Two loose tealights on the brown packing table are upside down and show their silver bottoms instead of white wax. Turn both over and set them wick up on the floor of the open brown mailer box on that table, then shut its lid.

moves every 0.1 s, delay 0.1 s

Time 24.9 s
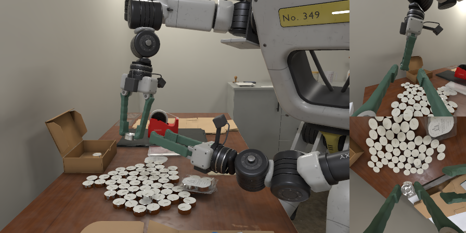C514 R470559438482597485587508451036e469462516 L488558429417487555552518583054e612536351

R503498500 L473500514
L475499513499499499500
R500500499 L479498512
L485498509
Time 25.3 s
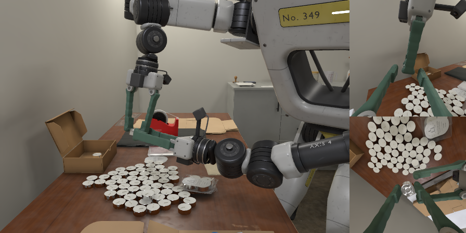C514 R472558438481597484586508450036e469461516 L476558436414491550547523585054e603536360

L491499505
hold
hold
L500500500500500500476
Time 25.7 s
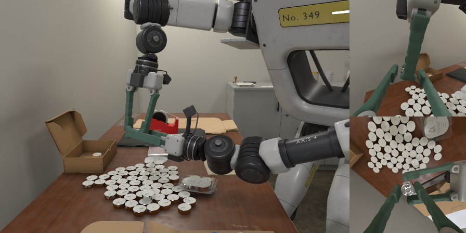C514 R472558438481597484586508450036e469461516 L471557438414492550547523585054e599535364

hold
hold
hold
hold
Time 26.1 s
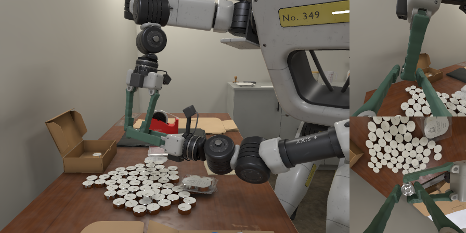C514 R472558438481597484586508450036e469461516 L471557438414492550547523585038e599535364

hold
R500500500500500500513
hold
hold
hold
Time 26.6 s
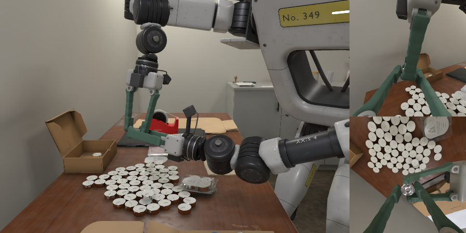C514 R472558438481597484586508450040e469461516 L471557438414492550547523585036e599535364

hold
R501497501e501492500
R501493501e501488501
R502486502e503483503 Le498498498
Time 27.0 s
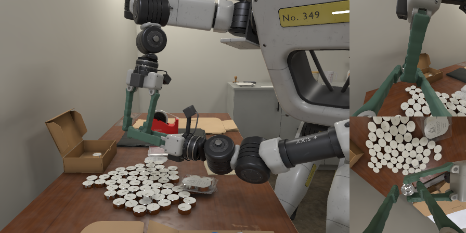C514 R472557438482597484586508450049e469460516 L471557438414492550547523585036e599535364

R504481503e503482504
R504478503e504478505 L500498500508500495500
R504482504500500500500e505480503 L500501501521502487500
R503485503e505482502 L500499500534503481500
